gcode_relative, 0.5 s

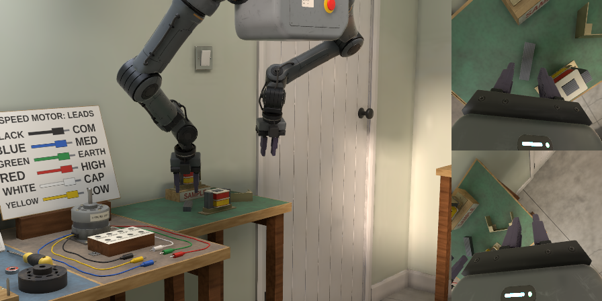R 339 -314 168, 28 -19 -94, -57 -82 0, 26. L 419 2 73, 23 -26 -94, -73 -69 1, 50. Base. Camera -1145 1439 507, 69 -71 -14, -72 -69 0

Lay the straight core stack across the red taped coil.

T2 G91 G1 X1.3 Y-1.7 Z-7.6
